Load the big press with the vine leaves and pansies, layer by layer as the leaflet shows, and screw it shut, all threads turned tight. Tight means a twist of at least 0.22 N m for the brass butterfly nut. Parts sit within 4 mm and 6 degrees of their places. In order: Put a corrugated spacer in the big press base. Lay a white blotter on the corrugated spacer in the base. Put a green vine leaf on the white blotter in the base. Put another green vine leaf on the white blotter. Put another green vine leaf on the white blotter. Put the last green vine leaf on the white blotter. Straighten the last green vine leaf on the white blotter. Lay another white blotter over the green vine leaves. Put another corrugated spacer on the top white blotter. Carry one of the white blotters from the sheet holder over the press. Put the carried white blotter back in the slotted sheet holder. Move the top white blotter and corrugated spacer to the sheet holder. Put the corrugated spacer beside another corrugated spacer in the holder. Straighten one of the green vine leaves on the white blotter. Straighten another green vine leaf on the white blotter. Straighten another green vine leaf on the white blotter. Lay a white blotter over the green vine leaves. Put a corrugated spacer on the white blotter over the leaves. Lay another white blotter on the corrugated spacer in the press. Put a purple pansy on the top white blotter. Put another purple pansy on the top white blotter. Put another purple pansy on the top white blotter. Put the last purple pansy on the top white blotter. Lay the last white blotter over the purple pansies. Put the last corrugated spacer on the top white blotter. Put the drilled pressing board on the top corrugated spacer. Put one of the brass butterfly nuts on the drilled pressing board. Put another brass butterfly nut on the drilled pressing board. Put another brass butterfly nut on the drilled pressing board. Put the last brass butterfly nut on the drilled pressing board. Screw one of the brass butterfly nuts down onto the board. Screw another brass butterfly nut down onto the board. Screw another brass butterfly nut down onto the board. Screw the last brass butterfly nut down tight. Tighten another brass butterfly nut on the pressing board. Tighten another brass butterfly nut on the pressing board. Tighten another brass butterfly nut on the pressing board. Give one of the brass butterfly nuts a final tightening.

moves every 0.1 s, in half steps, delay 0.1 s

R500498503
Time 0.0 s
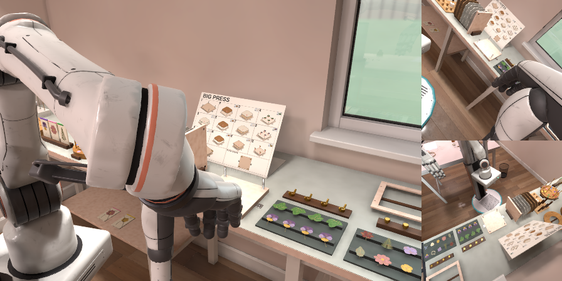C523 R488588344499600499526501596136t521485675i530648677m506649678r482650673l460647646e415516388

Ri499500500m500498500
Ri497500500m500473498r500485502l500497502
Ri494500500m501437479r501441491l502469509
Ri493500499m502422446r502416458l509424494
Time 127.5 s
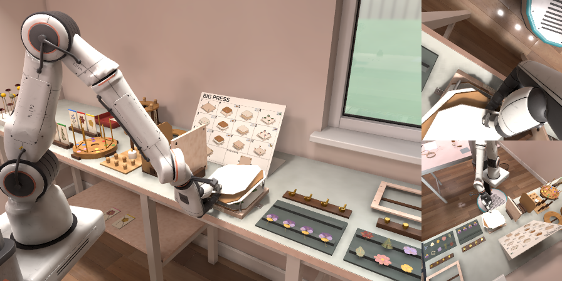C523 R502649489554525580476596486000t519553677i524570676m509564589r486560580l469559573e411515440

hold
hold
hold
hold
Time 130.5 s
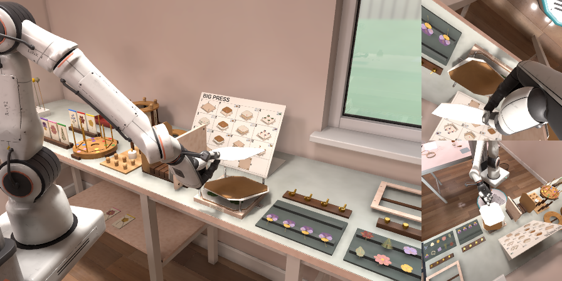C523 R501616487556505583488599502000t520556677i525573677m509564589r486560580l469559573e387510437

hold
hold
R503476506492492500500
R508450512480484499500
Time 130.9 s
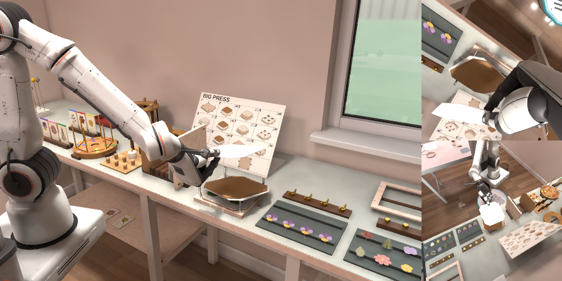C523 R501614487556505583488599502000t520556677i525573677m509564589r486560580l469559573e386510437

R512428516472478499500
R515418519466474499500t502511496i501490496
R519408520462470497500
R520402525461468496500
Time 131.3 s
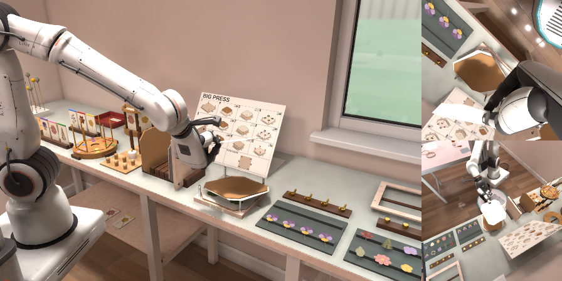C523 R502602490543521588490598482000t520556677i525573677m509564589r486561580l469559573e380510437

R520392528456466497500
R519386532455464499500
R511384541453462497500
R497394552453462497500
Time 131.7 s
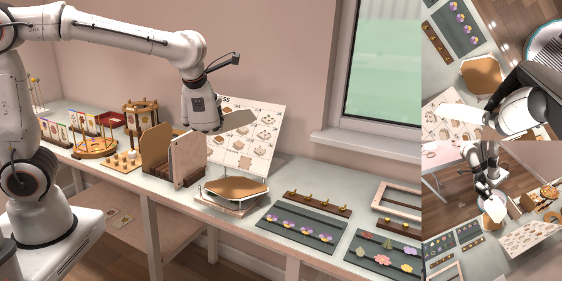C523 R505581496522549585500587450000t519555677i525572676m509564589r486561580l469559573e384510438

R471410568456464497500
R449430580459468497500
R432450586466472496500
R424466585473474498500
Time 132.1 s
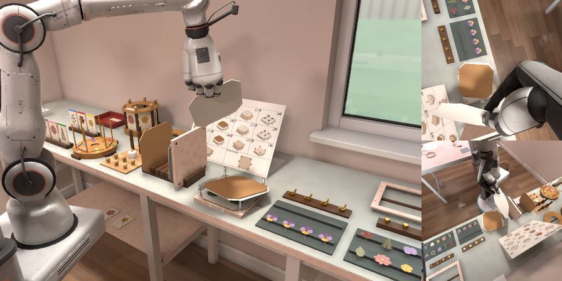C523 R499563508504575566517565426000t519555677i525572676m509564589r486561580l469559573e393511444

R418474585475476499500
R419476584475478499500
R419476584475478499500
R418476585473478501500
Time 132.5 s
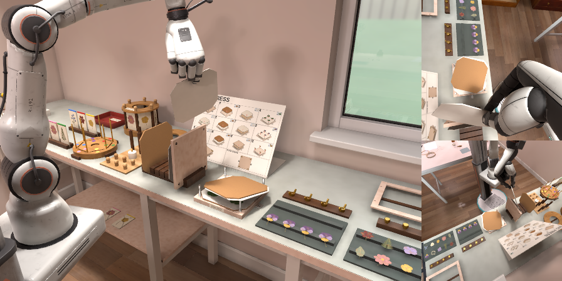C523 R482558525496587549531548418000t519555677i525572676m509564589r486561580l469559573e395512451

R419478587474478502500
R422486584476478501500
R440516573473476501500
R460550560472476502500
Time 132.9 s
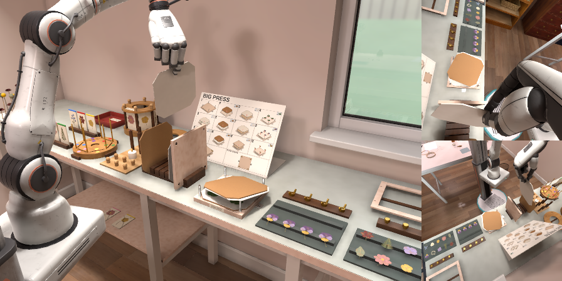C523 R464554542491595529545530416000t519555677i525572676m509564589r486561580l469559573e398516465

R482580542473478501500
R496592525479480501500
R502596511486486500500
R501596504492492500500
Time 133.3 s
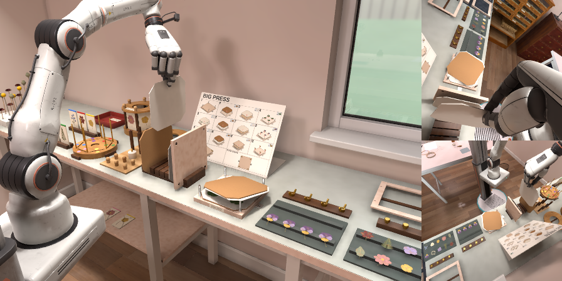C523 R458567550488599509557514419000t519555677i525572676m509564589r486561580l469559573e399521477

R500596500
R499594499
R500578497
R500554497
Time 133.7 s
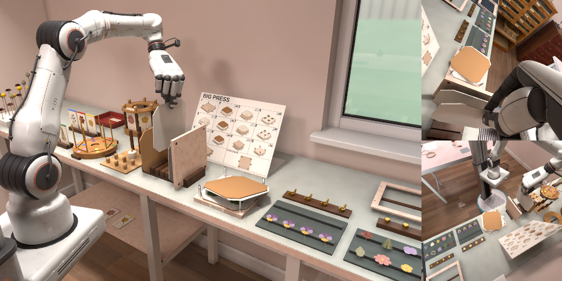C523 R459591551487599502561509421000t519555677i525572676m509564589r486561580l469559573e399522478

R499526496t501511497i501490496
hold
hold
R500498500
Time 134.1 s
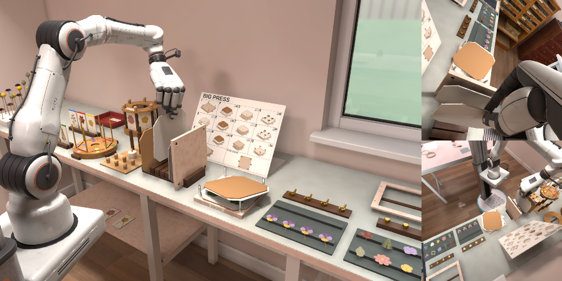C523 R459599551488599503561510421000t519555677i524572676m509564589r486561580l469559573e399522478

R499500501
R493508512496500498500
R485514525493500498500
R482522533492500497500
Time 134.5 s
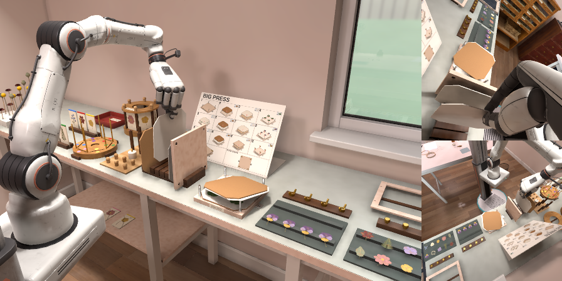C523 R459599551488599503561510421000t519555677i524572676m509564589r486561580l469559573e399523479

R485522528493500496500
R488522517
R496520504
hold
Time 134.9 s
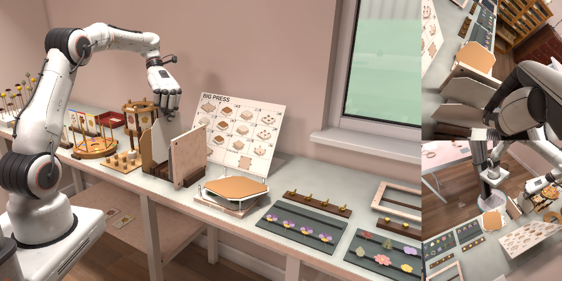C523 R455604558491600497561503421000t519555677i524572676m509564589r486561580l469559573e400527487

R500502497
hold
hold
hold
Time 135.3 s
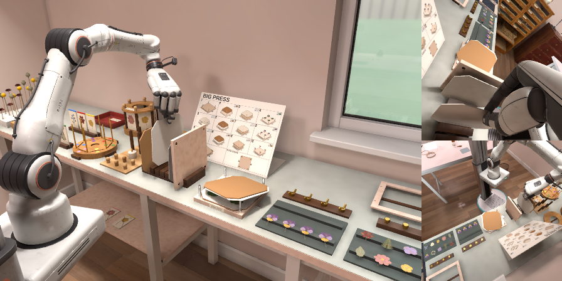C523 R455606558490600497561504421000t519555677i524572676m509564589r486561580l469559573e400527487

hold
R502498496
hold
hold
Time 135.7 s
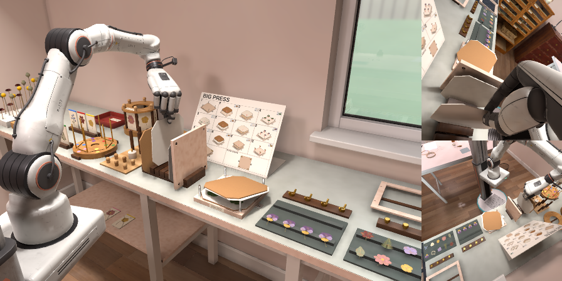C523 R455606558490600497561504421000t519555677i524572676m509564589r486561580l469559573e400527487

hold
R497506497499500499500
R494512497
R496514498
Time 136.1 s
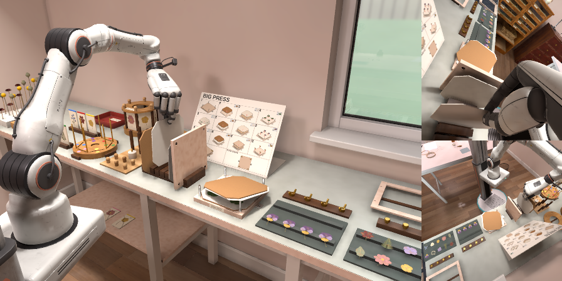C523 R455607558491600496561503421000t519555677i524572676m509564589r486561580l469559573e400527487

R497510497
R499510496
R499510496
R499510496
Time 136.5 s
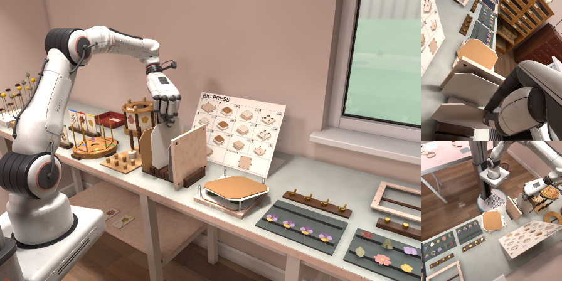C523 R455610558491600496561503421000t519555677i524572676m509564589r486561580l469559573e399527487

R499508496501500499500
R499504499
hold
hold
